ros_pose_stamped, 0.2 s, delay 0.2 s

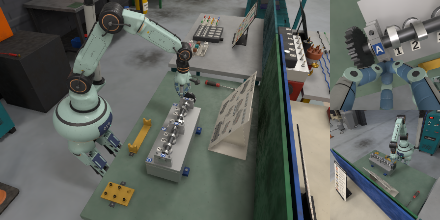R 464 172 198, 0 -1 -100, -76 -64 1, 0, tips 0 -4 146, 6 3 147, -4 6 146. Base. Camera 714 -770 945, -26 70 -66, 94 33 -2
pose: {position: {x: 0.4644, y: 0.1724, z: 0.1979}, orientation: {x: 0.907, y: -0.421, z: 0.000, w: 0.004}}
gripper: {position: 0.0000}
thumb: {thumb_x: 0.0000, thumb_y: -0.0038, thumb_z: 0.1457}
index: {index_x: 0.0060, index_y: 0.0035, index_z: 0.1470}
middle: {middle_x: -0.0039, middle_y: 0.0063, middle_z: 0.1465}
base: {forward: 0.0000, left: 0.0000, turn_left: 0.000}

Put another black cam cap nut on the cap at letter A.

pose: {position: {x: 0.4655, y: 0.1727, z: 0.2054}, orientation: {x: 0.975, y: -0.222, z: 0.001, w: 0.004}}
gripper: {position: 0.0177}
thumb: {thumb_x: 0.0000, thumb_y: -0.0184, thumb_z: 0.1466}
index: {index_x: 0.0157, index_y: 0.0088, index_z: 0.1465}
middle: {middle_x: -0.0159, middle_y: 0.0086, middle_z: 0.1469}
